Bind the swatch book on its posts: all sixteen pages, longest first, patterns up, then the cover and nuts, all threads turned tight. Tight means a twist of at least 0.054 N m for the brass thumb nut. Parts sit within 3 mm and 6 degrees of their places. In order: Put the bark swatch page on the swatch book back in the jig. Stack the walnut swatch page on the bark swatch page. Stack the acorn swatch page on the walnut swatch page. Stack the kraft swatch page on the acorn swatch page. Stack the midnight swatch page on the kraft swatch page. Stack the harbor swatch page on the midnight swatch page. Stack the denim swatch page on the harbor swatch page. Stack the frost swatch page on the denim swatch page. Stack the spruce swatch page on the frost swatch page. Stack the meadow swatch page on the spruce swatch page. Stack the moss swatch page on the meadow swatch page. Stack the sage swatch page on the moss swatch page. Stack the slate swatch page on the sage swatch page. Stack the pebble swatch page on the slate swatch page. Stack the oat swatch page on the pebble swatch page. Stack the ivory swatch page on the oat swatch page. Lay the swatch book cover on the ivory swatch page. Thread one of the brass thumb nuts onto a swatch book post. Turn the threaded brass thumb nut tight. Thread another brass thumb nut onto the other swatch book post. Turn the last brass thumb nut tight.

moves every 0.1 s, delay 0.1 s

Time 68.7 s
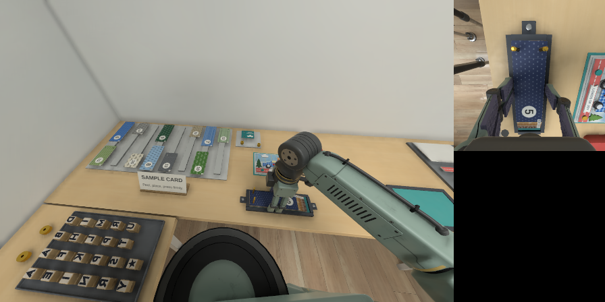C547 R541624309500600500510500599060e588571232 E496548

R500488500
R500477500
R500468500e498482502
R500463500e497478502
R500463500
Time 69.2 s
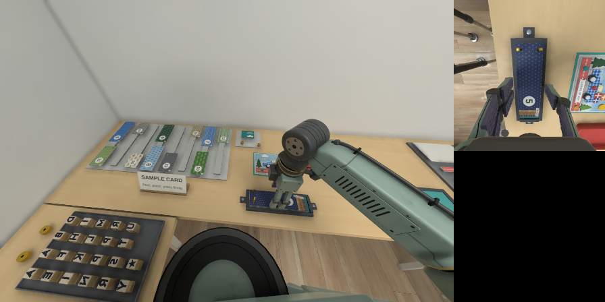C547 R541609309500600501510499599060e587564232 E496548

R500473500
R500483501
R500492500
hold
hold
